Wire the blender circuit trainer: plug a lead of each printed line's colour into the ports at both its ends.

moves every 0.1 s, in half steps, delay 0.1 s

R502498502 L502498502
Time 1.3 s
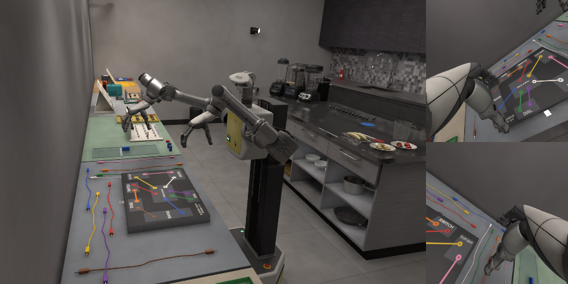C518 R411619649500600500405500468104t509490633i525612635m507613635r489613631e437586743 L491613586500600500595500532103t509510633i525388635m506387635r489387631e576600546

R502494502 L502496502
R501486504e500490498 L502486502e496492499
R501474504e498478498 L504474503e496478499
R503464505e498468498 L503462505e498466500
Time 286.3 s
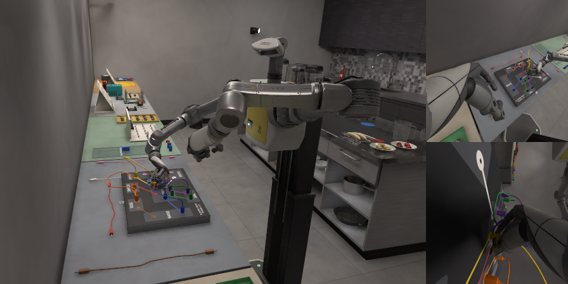C518 R440676603468560427590494456000t518539621i519562623m507549567r489546560e480613714 L504589489525573564595469498014t516471622i518427623m507453580r489456571e602536460

Rt504533483
Rt504532483
R502512500t504532483
R502502502t504532483
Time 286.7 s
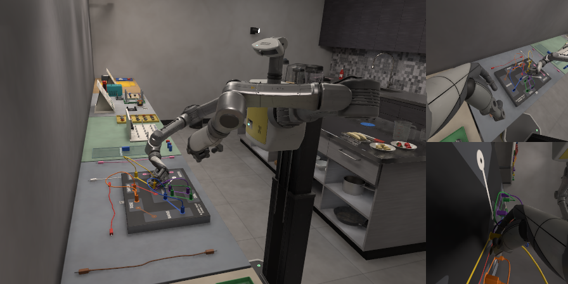C518 R440676603468560427589493456000t518539621i519562623m507549567r489546560e480613714 L503589489525573564595469498014t516471622i518427623m507453580r489456571e602536460

R502496502t504532483
R502494502500500500500t504532483
Rt504532483
R502498502t504532483
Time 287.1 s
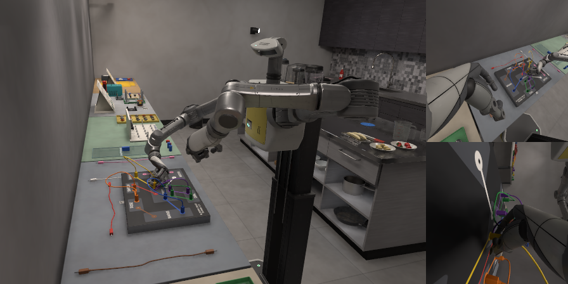C518 R440676603469561427589493456000t518539622i519562623m507549567r489546560e480613714 L503589489525573564595469498014t516471622i518427623m507453580r489456571e602536460

R502500500t504532482i507469477
Rt504532482
Rt504532482
Rt504532482
Rt504532482r500500501 Lt500501500i500499500
Rt503527486i506474482m500499502r500500502 L502502502500502500500t500503500i500498500
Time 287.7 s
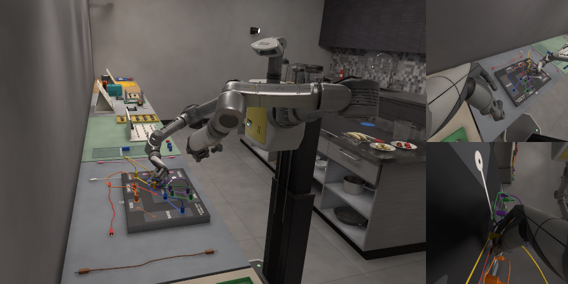C518 R440676603469561427589493456000t518540622i519562623m507549567r489546560e480613714 L503589489525573564595469498014t516471622i518427623m507453580r489456571e602536460

Rt500510495i502489493m500499506r500499505 L500508502500506502500
R502502502t498494500i499506499m500498511r501496508 L500516502500508502500
Rt498490500i498510500m500499510r501497508 L498522502500510502500
Rt498489501i498512501m500500506r500499507 L495530503499512504500
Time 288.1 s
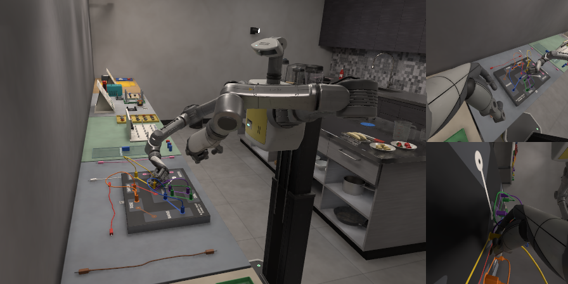C518 R440676603469561427589493456001t518538621i519563622m507547573r489545564e480613714 L503591489527573563595470495018t516473622i518425623m507453580r489456571e601536460

Ri499510501m500500502 L495536505499516504500
R508486512t499498501i499506501m500500501 L495542505499518506500
R513470527 L495546503501520506500
R519444540t500501500 L495552503501524506500
